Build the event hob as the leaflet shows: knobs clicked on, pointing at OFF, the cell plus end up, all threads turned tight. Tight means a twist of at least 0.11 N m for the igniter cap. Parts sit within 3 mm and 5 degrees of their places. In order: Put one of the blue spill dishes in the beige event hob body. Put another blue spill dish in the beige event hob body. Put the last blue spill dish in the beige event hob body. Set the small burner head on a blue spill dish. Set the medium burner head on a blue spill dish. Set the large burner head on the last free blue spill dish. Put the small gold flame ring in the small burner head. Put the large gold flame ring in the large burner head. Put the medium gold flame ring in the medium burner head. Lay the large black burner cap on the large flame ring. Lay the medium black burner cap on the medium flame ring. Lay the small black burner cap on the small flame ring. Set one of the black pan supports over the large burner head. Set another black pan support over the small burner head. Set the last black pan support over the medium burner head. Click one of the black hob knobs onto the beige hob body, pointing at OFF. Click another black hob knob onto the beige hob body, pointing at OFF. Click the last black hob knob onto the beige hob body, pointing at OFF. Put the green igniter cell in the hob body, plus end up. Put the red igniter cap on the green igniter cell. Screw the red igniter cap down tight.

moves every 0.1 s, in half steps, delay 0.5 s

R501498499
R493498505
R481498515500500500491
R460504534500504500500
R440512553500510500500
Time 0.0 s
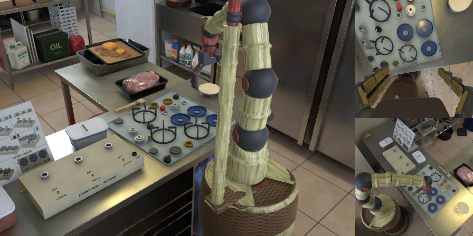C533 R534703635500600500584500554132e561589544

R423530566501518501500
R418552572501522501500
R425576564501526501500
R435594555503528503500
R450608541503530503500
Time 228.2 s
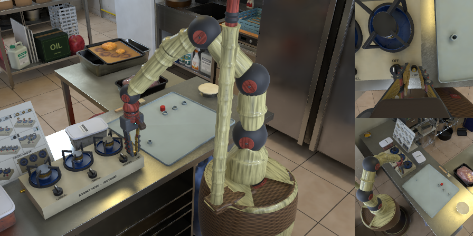C533 R451747565500600500576500565025e522604539

R532478635
R534484637
R535488635
R535490635
R534494637
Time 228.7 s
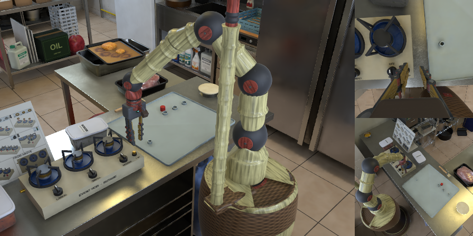C533 R454736580499600499576501565043e528601544

R535498638
R535500638
R534502637
R535506635
R534510637
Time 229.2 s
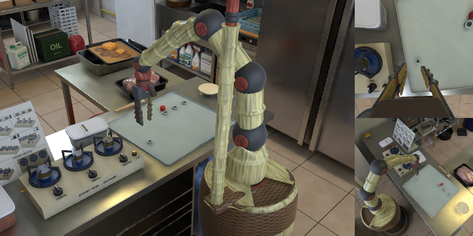C533 R462733615499600498576501565043e527605560

R534518637
R534526634
R532540627
R528554616
R522566589
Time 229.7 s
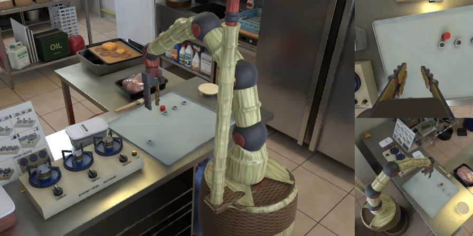C533 R469734649500600498576501565043e526615579

R515570559
R507556528
R503538508
R501518499
hold
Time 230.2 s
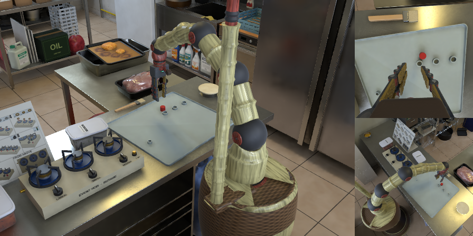C533 R476744681500600498576501565043e525633600

hold
hold
hold
hold
R501498496
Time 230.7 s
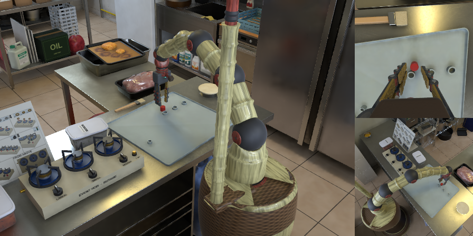C533 R478755687500600499576501565043e524639604

hold
hold
hold
R504504498
R507512498
R505522497
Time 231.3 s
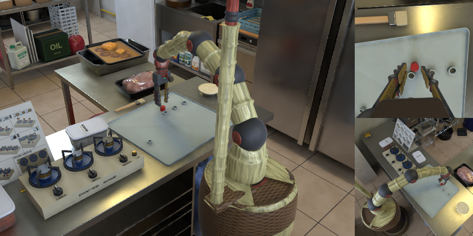C533 R478756687500600500576501565043e524639604

R504526498501500499477
R503524497
R501514499
R501504499
hold
R503496497
